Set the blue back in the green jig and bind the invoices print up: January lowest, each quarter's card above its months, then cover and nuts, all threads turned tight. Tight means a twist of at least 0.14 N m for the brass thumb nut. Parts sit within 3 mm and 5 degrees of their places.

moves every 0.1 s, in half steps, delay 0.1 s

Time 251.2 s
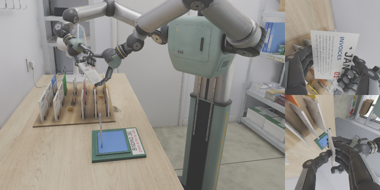C520 R439558507564560452572432512002t500490644i523509647m500510646r477510647e452495599 L445563491418557496443420517104t500563645i523442646m500441646r477442647e544485441

Lt500499500i500501500m500502500r500501500
Lt500494501i500504500m500505500r500502500
Lt500489502i500507501m500507501r500504501
Rt500504499i500497499m500497499r500497499 Lt500487502i500507501m500507501r500506501
Rt500501500i500499500m500499500r500499500 Lt500487501i500508501m500508501r500507501
R502496500t500499500i500501500m500501500r500501500
Li500509501m500509501
Rt500499500i500501500m500501500r500501500
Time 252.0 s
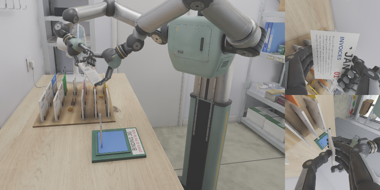C520 R439558507564560452572432512005t500489645i523511647m500511647r477511647e452495599 L445563491418557496443420517100t500561645i523443647m500443646r477443647e544485441

Rt500499500i500501500m500502500r500501500
R500494504t500495500i500505500m500505500r500505500
R495486511t500489500i500508500m500508500r500508500
R488478523500500504500t500491500 L509500493502498498500
R482474542503498506500t500494500m500504500 L520506478503494490500
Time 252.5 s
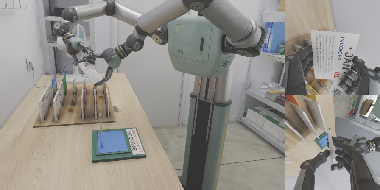C520 R437556510564560452573433512018t500482645i523517647m500518647r477517647e453493599 L445564491419558496442420516100t500561645i523443647m500443647r477443647e545485440

R487484568503496512500 L535512454504492477500
R500502595504496522500 L553522428506488463500e529490471
R510518616505494530500 L567528409509484453500e534490464
R515526625506492534500 L572532402509482449500e532498462
